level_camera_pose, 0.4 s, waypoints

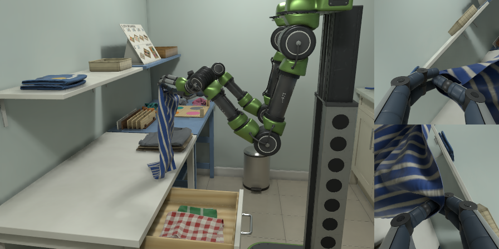R -50 295 1627, -96 11 -27, -20 -91 36, 0, tips 0 -5 145, 12 2 147, -12 3 147. L -115 216 1404, -85 -8 52, 28 78 56, 0, tips 0 3 141, 12 -4 144, -12 -5 144. Base. Camera 1451, -1 28 96, 100 3 0
R488574657404511473480409536000t500500500i500500500m500500500 L471554601415492552528578556000t500500500i500500500m500500500 B500500500

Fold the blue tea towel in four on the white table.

R486562658403505478490403522000t500526484i500480489m500478489 L471552599425491565518592534000t500485492i500512494m500513493
